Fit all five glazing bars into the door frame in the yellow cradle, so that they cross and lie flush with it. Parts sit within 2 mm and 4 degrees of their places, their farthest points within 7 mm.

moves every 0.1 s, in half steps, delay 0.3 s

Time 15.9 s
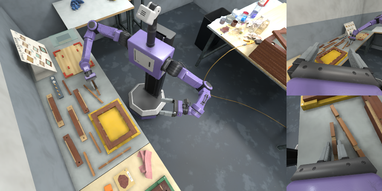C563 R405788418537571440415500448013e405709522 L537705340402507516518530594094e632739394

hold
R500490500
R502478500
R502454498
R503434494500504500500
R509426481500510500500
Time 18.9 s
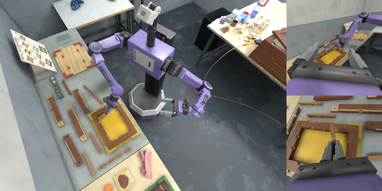C563 R441770348455571446423500564013e424696442 L537705340402507516518530594094e632740394

R522532465500520500500
R511540484
R503538494500504500500
R500530498
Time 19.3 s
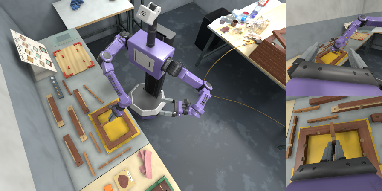C563 R449771336443571458441500581013e443703429 L537705340402507516518530594094e632740394

R498518500
hold
hold
hold
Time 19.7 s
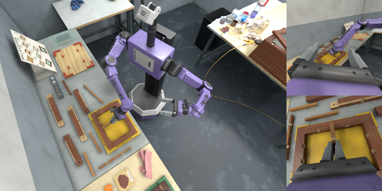C563 R451777334441571461445500583013e448708426 L537705340402507516518530594094e632740394

R500500500
hold
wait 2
R500508500
R500516500
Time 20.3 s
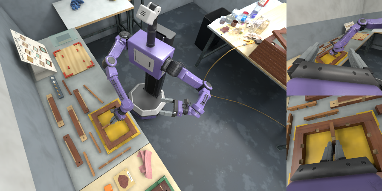C563 R450778334441571461445500583013e448709426 L537705340402507516518530594094e632740394

R500526500
R502528500
R502528500
R502530498
R505526493
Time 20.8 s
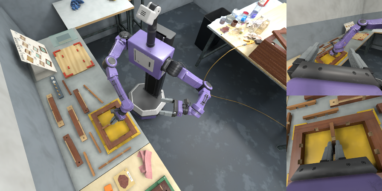C563 R450780334441571461445500583013e448710425 L537705340402507516518530594094e632740394

R508524487
R513520482
R513518480
R513516480
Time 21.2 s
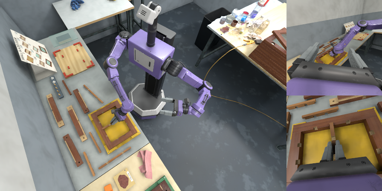C563 R451782334440570460445500583013e450712425 L537705341402507516518531594094e632740394

R513512484
L503502492
R513510484
hold
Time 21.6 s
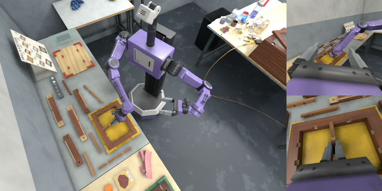C563 R451783333440570462446499584013e452714424 L537705341402507516518531594094e632740393

hold
R507506493498498498511
R502502500 L502506490
R499500504
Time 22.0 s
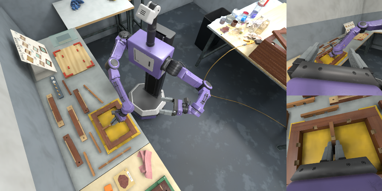C563 R451783333440570462446499584013e453714424 L537705341402507516518531593094e632740394

R492492509 L498500500
R493474507
R493458505 L493498503
R496462499
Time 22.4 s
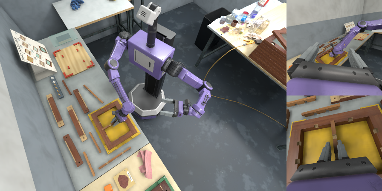C563 R452784332441570461445499583024e451713424 L538706339402507516517530594094e632740394

R498476498500500500476
R500494498
R500502500 L502500502
R502514498
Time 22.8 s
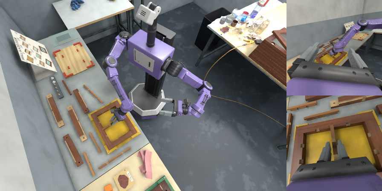C563 R451778333441571461445500583024e449710425 L537705340402507516518530594094e632739394

R502522498
R502528498
R500530500
R500534502
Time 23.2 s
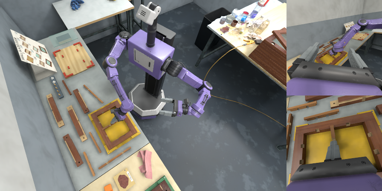C563 R451779333441571461445500583000e449710425 L537705340402507516518530594094e632739394

R498528500
R498530500
hold
hold
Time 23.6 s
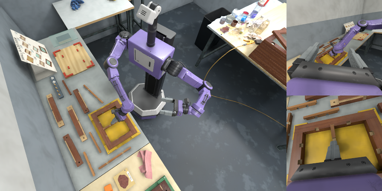C563 R451781333440569460445501583000e450712425 L537705341402507516518531594094e632739394

R498520500
R498506502
R495482503505498497500
R493456507503496496520
R483438517502488498500 L500498500
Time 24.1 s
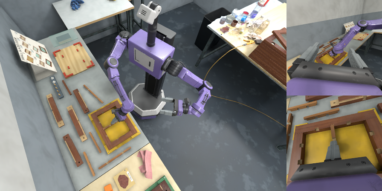C563 R451781333440569460445501583000e450712425 L538705341402507516518531594094e632740394

R474438532500478500500
R462458546500466500500
R450478557500458500500
R445492564500454500500
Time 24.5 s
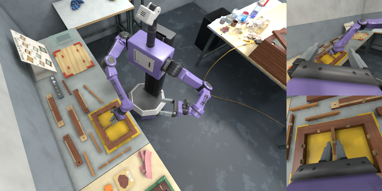C563 R450776334442570459443500582020e446707426 L537705340402507516518530594094e632740394

R444498568502452500500
R446498570502450500500
R448500570500450498500
R448500570500450498500
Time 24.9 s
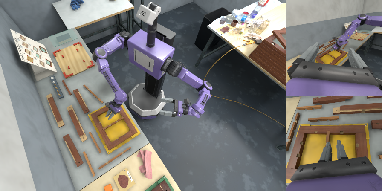C563 R442770342452570447426500568020e429699437 L537705340402507516518530594094e632740394

R447500572500450498500
R447500572500450500500e443496622
R447498572500450500500e456494620
R447500572502450500500
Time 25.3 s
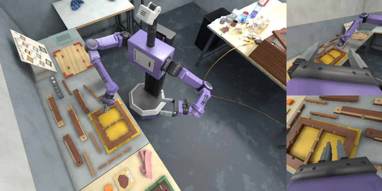C563 R433770354469570436410500543020e412697456 L537705340402507516518530594094e632740394

R447500572502452500500
R450500569500454498500
R455500565500456498500
R456498559498460500500
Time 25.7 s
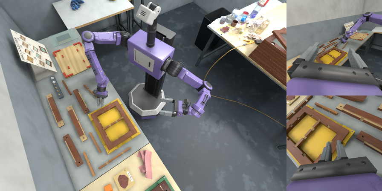C563 R424770366489571430401499515020e403696476 L537705340402507516518530594094e632740394

R456496558498462500500
R456498558500460500500
R455500565500456500500
R451500573500452500500
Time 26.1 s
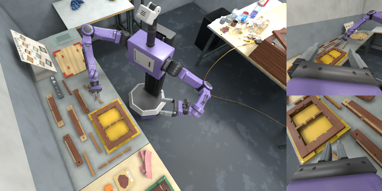C563 R416770378508571430401500489020e402694491 L537705340402507516518530594094e632740394

R449498577500448500500
R448498579500448500500
R449498577500448500500
R449500575500450500500
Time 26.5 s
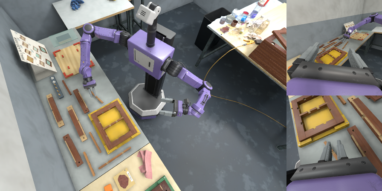C563 R408770388524571434406500466020e400704504 L537705340402507516518530594094e632740394

R457508566498454500500
R464520555500462500500
R480534535500472500500
R491542517502482500500
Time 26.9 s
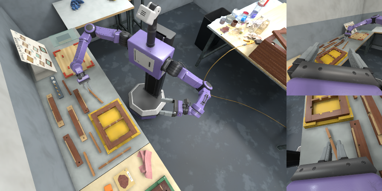C563 R399769401542571443420500441020e401708509 L537705340402507516518530594094e632740394

R501540504
R504530499
R504518499
hold
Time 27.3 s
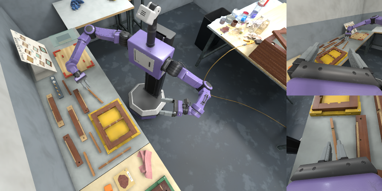C563 R394774408552570452432500427020e400709507 L537705340402507516518530594094e632740394

hold
hold
R500506498
R502510498
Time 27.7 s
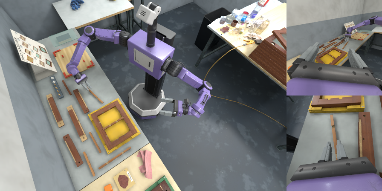C563 R395778408553571453433500426020e400710506 L537705340402507516518530594094e632740394

R505520497
R507526495
R507532493
R508534491
R507534493
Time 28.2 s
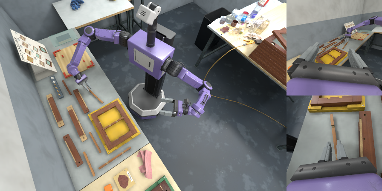C563 R395779408553571453433500426020e400711505 L537705340402507516518530594094e632740394

R507530493
R505524497
R502516498
hold
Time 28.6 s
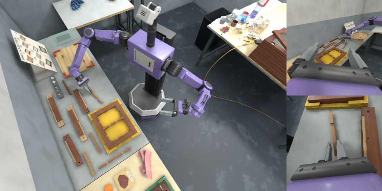C563 R397785407553571453433500426020e399713503 L537705340402507516518530594094e632740394

hold
hold
R500500500500500500480
hold
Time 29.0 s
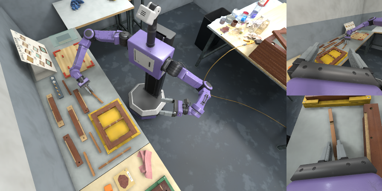C563 R397788406553571453433500426020e399714502 L537705340402507516518530594094e632740394

hold
hold
hold
hold
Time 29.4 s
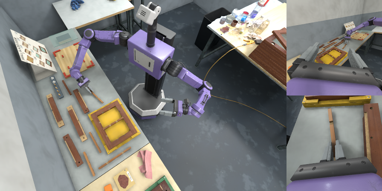C563 R397788406553571453433500426013e399714502 L537705340402507516518530594094e632740394

R500488500
R500476500
R503452496
R506434491
R517426472500502500500
R530432452500504500500
R549450423500506500500
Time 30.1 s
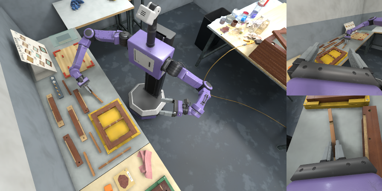C563 R397785406552571453433500426013e399713503 L537705340402507516518530594094e632740394

R561470403498510500500
R572484386498512500500
R575492381498512500500
R577494379498512500500
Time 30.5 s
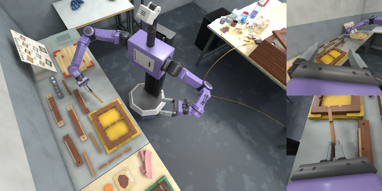C563 R401774399551571452431500427013e399709501 L537705340402507516518530594094e632740394

R575494377498512500500e513488397
R577496377500514500500
R575496377500514500500
R577496379500514500500
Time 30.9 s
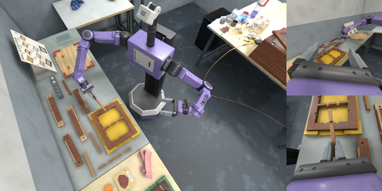C563 R414771380548571449427500432013e400707487 L537705340402507516518530594094e632739394

R577496379498514500500
R575496381498514502500
R572500384498512502500
R561508401498510502500
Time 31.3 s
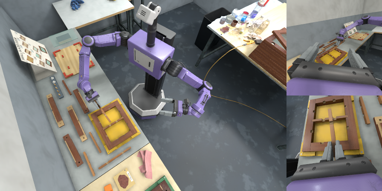C563 R427771359545571446422501437013e404705469 L537705340402507516518530594094e632739394

R550522421498508500500
R531534448
R515542472500504500500e525522470
R504538488
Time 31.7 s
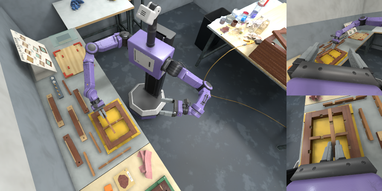C563 R439771340541571443418500442013e413706452 L537705340402507516518530594094e632739394

R501530496
R500518500
R500510500
hold
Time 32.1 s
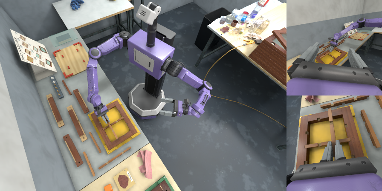C563 R443777333539571441417500445013e418710445 L537705340402507516518530594094e632739394

hold
hold
R500506502
R498514502500498500500
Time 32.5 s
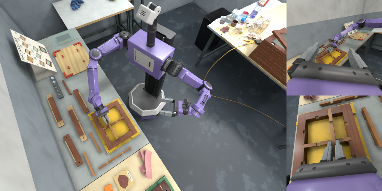C563 R443779333539571441417500445013e419712445 L537705340402507516518530594094e632739394

R498522502
R500528500
R500532500502498502500
R500536502504500503500
R502532502
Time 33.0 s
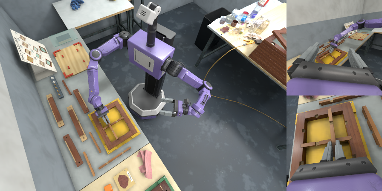C563 R443781333540571441417500444013e419713445 L537705340402507516518530594094e632739394

R505528505
R511526508506498501500
R516522511
R522522514
